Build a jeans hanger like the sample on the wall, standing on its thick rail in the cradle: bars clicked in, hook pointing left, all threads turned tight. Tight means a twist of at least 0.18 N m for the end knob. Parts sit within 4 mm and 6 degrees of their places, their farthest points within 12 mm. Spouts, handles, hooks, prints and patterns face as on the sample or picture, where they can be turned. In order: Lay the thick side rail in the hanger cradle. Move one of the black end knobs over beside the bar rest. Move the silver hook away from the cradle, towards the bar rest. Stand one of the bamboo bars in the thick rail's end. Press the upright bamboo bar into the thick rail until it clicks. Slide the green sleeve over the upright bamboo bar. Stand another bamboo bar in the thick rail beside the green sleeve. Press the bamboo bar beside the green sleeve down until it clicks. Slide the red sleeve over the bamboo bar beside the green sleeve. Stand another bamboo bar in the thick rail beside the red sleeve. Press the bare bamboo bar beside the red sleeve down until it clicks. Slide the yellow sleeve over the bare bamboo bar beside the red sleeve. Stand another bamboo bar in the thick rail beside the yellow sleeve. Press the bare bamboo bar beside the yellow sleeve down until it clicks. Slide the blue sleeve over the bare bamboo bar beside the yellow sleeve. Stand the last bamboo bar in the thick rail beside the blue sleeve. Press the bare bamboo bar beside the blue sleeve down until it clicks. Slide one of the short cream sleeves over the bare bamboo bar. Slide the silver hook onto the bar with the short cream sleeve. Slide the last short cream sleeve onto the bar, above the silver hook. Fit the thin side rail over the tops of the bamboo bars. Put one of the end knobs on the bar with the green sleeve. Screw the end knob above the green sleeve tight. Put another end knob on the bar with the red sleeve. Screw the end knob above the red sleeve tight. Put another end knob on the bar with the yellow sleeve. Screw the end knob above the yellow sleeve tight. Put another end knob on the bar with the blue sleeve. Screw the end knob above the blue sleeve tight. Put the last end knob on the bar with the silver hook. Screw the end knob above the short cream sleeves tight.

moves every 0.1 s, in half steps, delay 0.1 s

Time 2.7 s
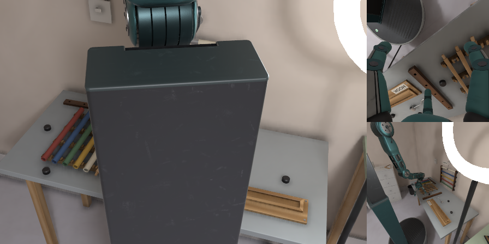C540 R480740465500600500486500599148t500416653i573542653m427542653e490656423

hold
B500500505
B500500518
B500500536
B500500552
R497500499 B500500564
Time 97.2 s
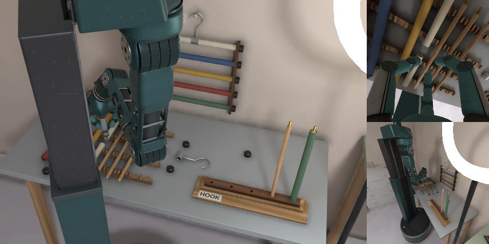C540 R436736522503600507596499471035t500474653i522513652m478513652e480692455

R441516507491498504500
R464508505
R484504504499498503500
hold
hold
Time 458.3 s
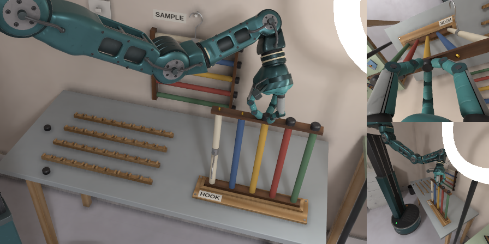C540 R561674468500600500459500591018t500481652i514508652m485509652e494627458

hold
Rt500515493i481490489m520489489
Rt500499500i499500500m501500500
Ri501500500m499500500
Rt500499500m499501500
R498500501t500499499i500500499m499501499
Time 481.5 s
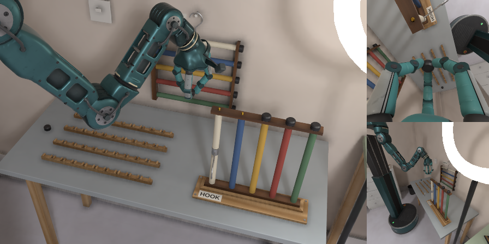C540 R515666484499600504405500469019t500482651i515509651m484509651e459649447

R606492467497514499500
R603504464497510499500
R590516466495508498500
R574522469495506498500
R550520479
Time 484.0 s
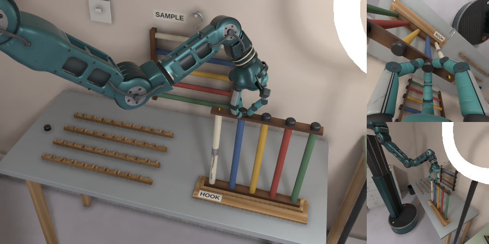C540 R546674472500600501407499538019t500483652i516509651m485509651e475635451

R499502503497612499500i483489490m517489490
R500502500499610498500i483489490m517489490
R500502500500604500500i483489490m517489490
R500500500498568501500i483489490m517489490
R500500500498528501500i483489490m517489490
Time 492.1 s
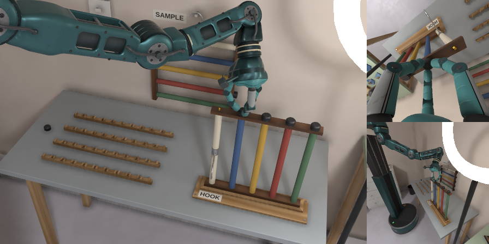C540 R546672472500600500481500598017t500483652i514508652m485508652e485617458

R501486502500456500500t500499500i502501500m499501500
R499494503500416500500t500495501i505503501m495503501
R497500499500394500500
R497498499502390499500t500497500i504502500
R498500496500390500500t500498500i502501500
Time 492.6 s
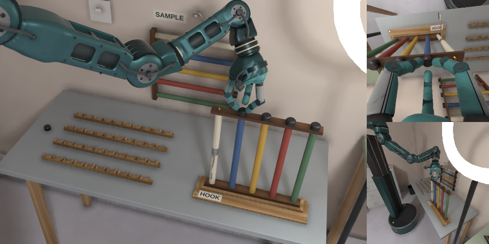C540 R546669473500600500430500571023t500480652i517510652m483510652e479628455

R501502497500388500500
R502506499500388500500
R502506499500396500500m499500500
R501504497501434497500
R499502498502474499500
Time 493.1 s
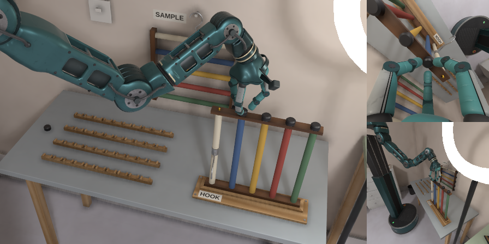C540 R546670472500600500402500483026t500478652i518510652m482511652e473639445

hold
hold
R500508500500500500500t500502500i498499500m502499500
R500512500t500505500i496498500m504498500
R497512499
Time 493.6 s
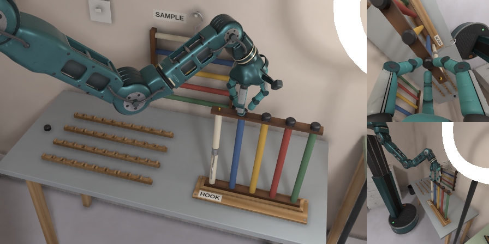C540 R546672473500600500402500481022t500481652i517510652m483510652e473640445

R500504500500508500500t500505500i501500500m504498500
R498502501498544501500t500503498i497498498m503498498
R498504501499584503500t500505497i492495496m507496496
R499504503500606500500
R499502503500612500500t500506498m506497498
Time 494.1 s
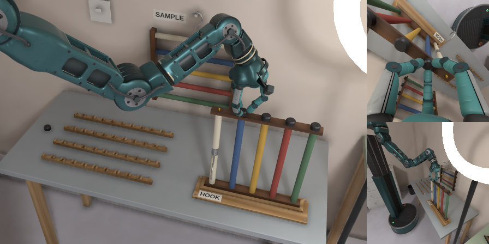C540 R546672472500600501402499518018t500482652i515509652m485508652e473639447

R499502503498614501500i494496498
R498504501498612501500
R500504500498612501500
R498504501498606501500
R497502499498570501500
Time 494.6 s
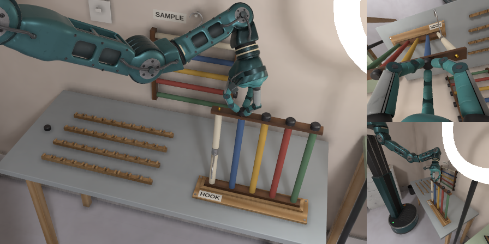C540 R546672473501600501468499595017t500483652i515508652m486508652e483621457

R497502499498528501500
hold
hold
R498492501t500504499i496497498m504497498
R498484501501494502500t500501499i499499499m502499499
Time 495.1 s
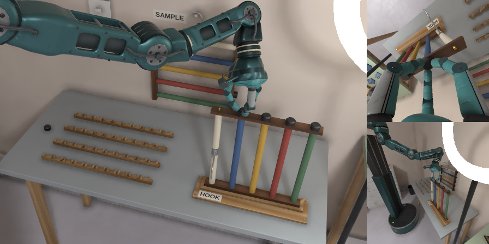C540 R546671472500600500480500598016t500484652i514508652m486508652e484617458

R501486502501458502500t500499500i501501500m499500500
R501494502500416500500t500494501i506503501m494503501
R498500501500392500500
R497498499500388500500i504502501
R500498496500390500500
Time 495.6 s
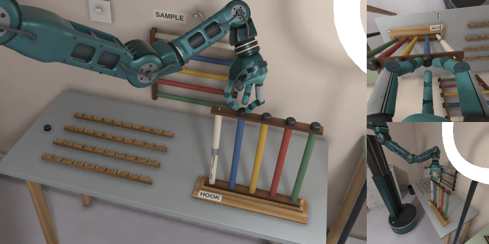C540 R546670473499600500430499571024t500480652i517510652m483510652e479628455

R501500497501390497500t500499500
R501506497502388499500
R500508500500396500500
R501504497499434498500
hold
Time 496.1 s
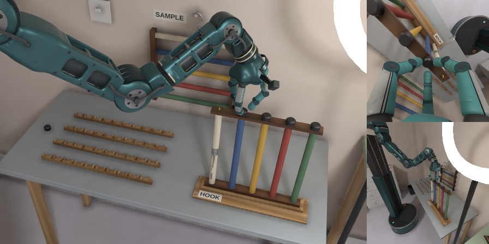C540 R546670473500600500401500486026t500479652i518510652m482510652e473639446

R500502500502496499500
hold
hold
R500506500t500503500i498499500m502499500
R500512500t500505500i496498500m504498500
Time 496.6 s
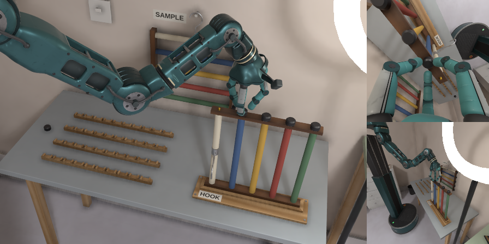C540 R546671473501600501402501481026t500479652i518510652m482510652e473640445

hold
R500504500498508501500t500505500i501500500m504498500
R498504501499544503500t500503499i496498498m504498498
R499504503501582502500t500505497i492496496m507496496
R499504503500606500500
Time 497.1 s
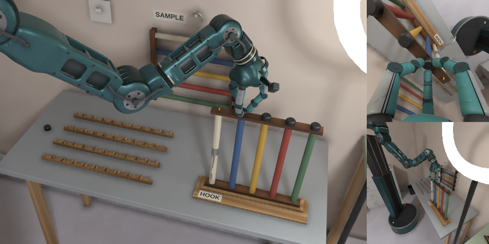C540 R546672472500600500400500500019t500483653i516509652m485509652e473639446

R499504503498612501500m505497497
R498504501498614501500i494497498
R498504501498612501500
R500502500498612501500
R498502501498606501500
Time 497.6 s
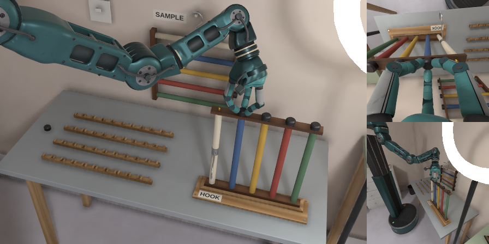C540 R546672473500600501443499582018t500483652i515509652m486508651e478629454

R497502499498570501500
R497502499498530501500
hold
R498502501
hold
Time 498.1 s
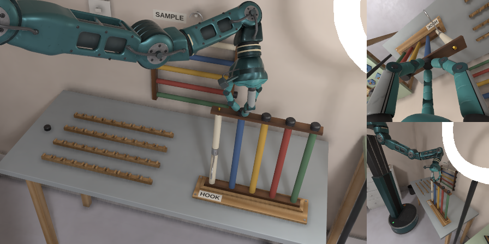C540 R546672472500600500481500598017t500483652i515508652m486508651e485617458

hold
R499492503t500504499i496497498m503498499
R498484501500492500500t500501500i499499500m501499500
R501484502502454499500t500499500i501501500m499500500
R500494500502416499500t500495501i505503501m496503501
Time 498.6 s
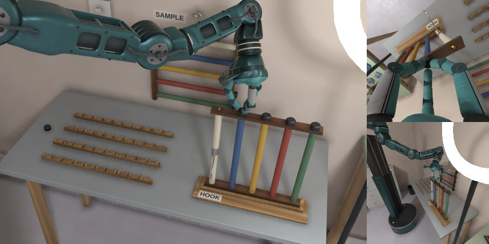C540 R546670473500600500470500595014t500484652i513508651m487508651e483620457

R499498498500394500500t500495501i505503501m495503501
R499500498500388500500
R499500498500388500500t500498500
R499502498499390498500
R501504497499390498500
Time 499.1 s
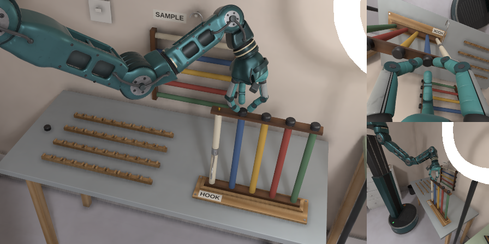C540 R546669473499600500408499539025t500479652i518510652m482510652e476634452

R502506499500396500500
R502504499500432500500
Rm499500500
R500500500502496499500
hold
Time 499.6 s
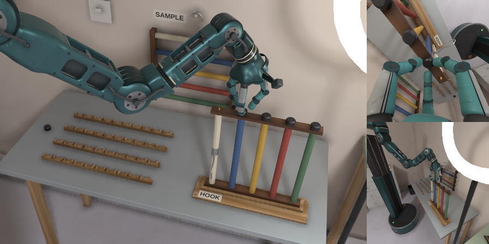C540 R546670473500600500402500481026t500479652i518510652m482511652e473639445

hold
R499508498t500502500i498499500m502499500
R499514498t500505500i496498500m504498500
R499512498
R500504500500508500500t500505500i499499500m504498500
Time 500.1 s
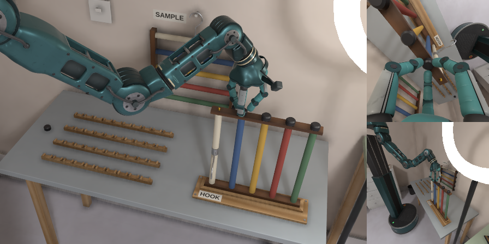C540 R546672472500600501402500481020t500482653i516509652m484509652e473640445

R498502501498544501500t500502499i496498498m504498498
R499504503499584503500t500505497i493496496m507496496
R499504503501606502500t500506497i491495496m508496496
R501502502500612500500i493496497
R501502502498614501500
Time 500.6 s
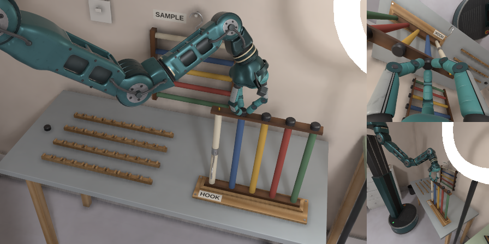C540 R546672472500600501407499537017t500483652i515508652m485508652e474637449

R501504502498612501500
R500504500498612501500
R500502500498604501500
R500502500498568501500
R500502500498528501500
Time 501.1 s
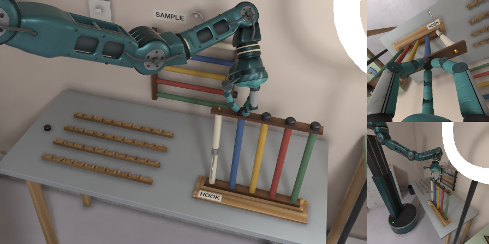C540 R546672473500600500479500598017t500483652i515508652m486508652e484617458

Ri493496497m506497498
hold
Rt500505498i494496498m505497498
R500494500t500502499i498499499m502499499
R501484502500496500500t500499500i501500500m500500499
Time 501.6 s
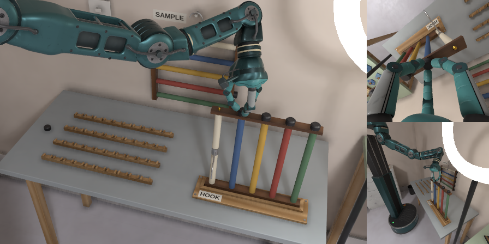C540 R546671472500600500481500598017t500484652i514508652m486508652e485616458

R501484502500464500500t500498500m499501500
R501492502502422499500t500495501i504502501m496502501
R497500499500396500500i504502501m496502501
R497500499500388500500
R499498498500388500500t500499500
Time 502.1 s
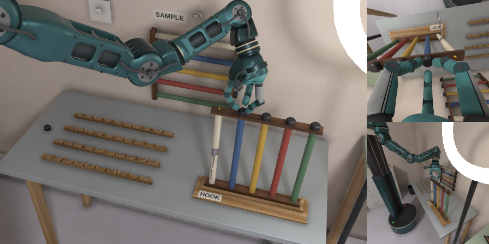C540 R546670473500600500426499567024t500479652i517510652m483510652e478630454

R501500497500388500500m499501500
R501504497500390500500
R502508499502392499500
R502506499501424497500
hold
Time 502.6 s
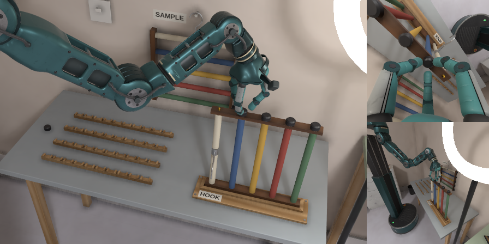C540 R546670473500600500401500484026t500479652i518510653m482511652e473639445

R498500501500494500500
hold
Rt500502500i498499500m501499500
R499506498t500505500i496497500m504498500
R499512498
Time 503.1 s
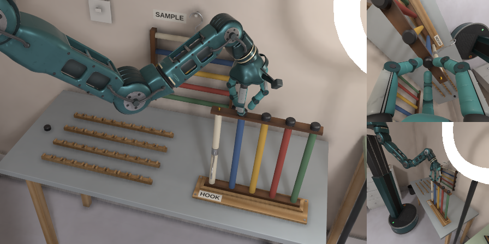C540 R546670473500600500402500481024t500480652i517510653m482510652e473640445

R499512498t500505500i495497500m504498500
R500506500500504500500t500499500i501500500m504498500
R500506500500536500500t500504498i495497497m505497497
R498506501501576502500t500506497i493496496m506496496
R499506503501604502500
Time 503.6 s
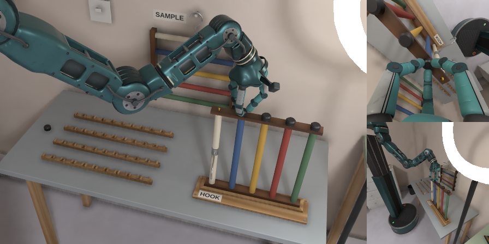C540 R546672472500600501400500505016t500484652i514508652m486508652e473639447

R501504502498612501500
R499504503498612501500t500505498m505497498
R499504503498612501500
R500504500498614501500
R500504500498610501500
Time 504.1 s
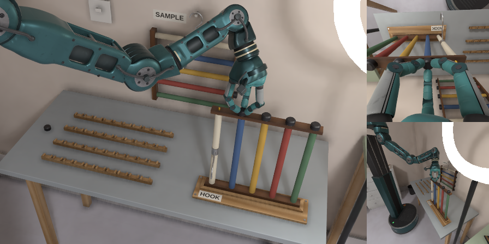C540 R546672473500600501448499586015t500484652i514508652m486508652e480626456

R500504500498578501500
R499504498498536501500
hold
hold
R500494500t500504498i495496498m504498498
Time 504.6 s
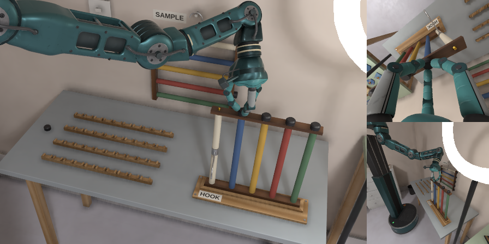C540 R546672472500600500481500598015t500484652i514508652m486508652e485617458

R501486502500494500500t500502499i498499499m502499499
R501486502500456500500t500499500i501501500m499500500
R499494503500416500500t500496501i504502501m497502501
R497500499500394500500t500493501i506504501m495503501
R497498499500390500500i505503501m495503501
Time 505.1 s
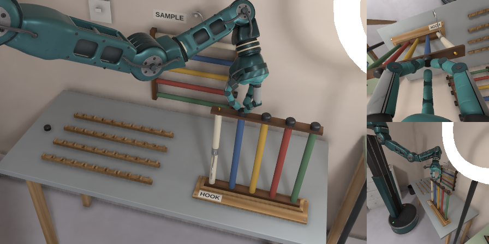C540 R546670473500600500445500584017t500483652i514508652m486508651e481624456

R498498496500388500500
R501502497500388500500
R501506497500390500500
R502508499502398499500
R502504499501432497500
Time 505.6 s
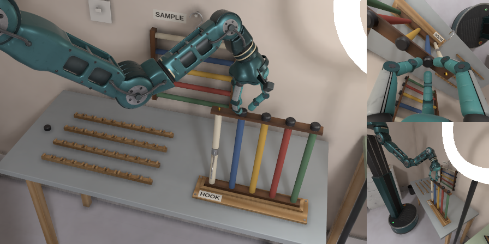C540 R546670473499600500400499501026t500479652i518510652m481511652e474638448

hold
hold
hold
hold
R499508498t500502500i498499500m502499500
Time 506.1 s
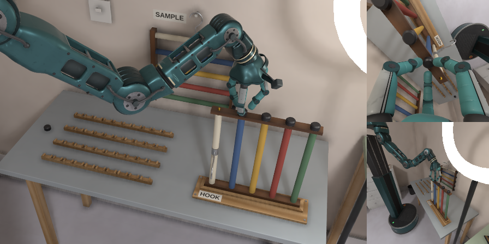C540 R546670473501600500402501481026t500479652i518510652m481511652e473640445

R499514498t500504500i496498500m504498500
hold
R500504500500508500500t500504500i501500500m504498500
R498502501501544502500t500503498i494497497m506497497
R499504503501582502500t500504498i493496496m507496496
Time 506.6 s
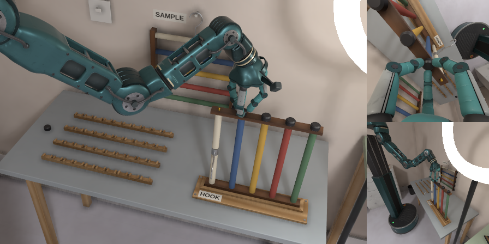C540 R546672472500600500400500492020t500482652i516509652m484509653e473640446

R499504503498606501500
R501502502498612501500
R501502502498612501500i495497498m505497498
R501502502500612500500
R500502500498612501500
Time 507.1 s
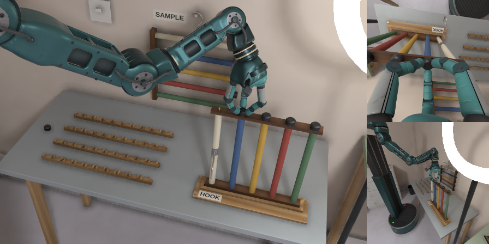C540 R546672473500600501436499577018t500482652i515509651m485509652e478629454

R500502500498604501500
R500502500498568501500
hold
Ri495496498
R500502500500500500500
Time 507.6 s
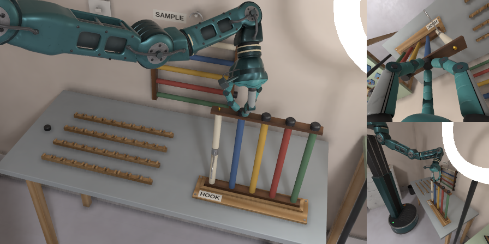C540 R546672472500600500481500598018t500482652i515509652m485509652e485617458

R500502500
R500500500t500503498i496497498m503498498
R500492500t500501499i499499499m501499499
R501482502500492500500t500499500i501500500m499500500
R501484502502456499500i502501500m498501500
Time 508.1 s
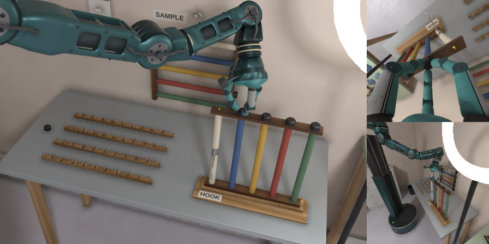C540 R546670472500600500480500598017t500483651i514508651m486508651e485617458

R499494503502416499500t500497501i504502501m496502501
R497500499500394500500t500497501
R499498498500388500500
R501500497500388500500
R501502497500388500500t500499500
